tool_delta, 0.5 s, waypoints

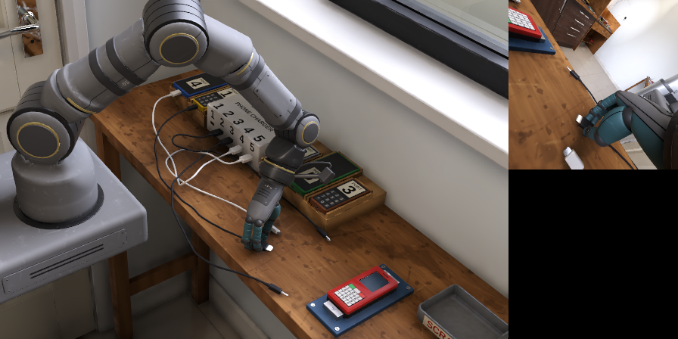R 55 878 957, 0 100 0, -60 0 -80, 9, tips 11 30 103, 18 50 105, 6 53 105. Base. Camera 1689, 3 60 80, 100 -5 0

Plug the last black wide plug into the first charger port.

R500500500500500501491t506514495i499490496m498494498 B500500500
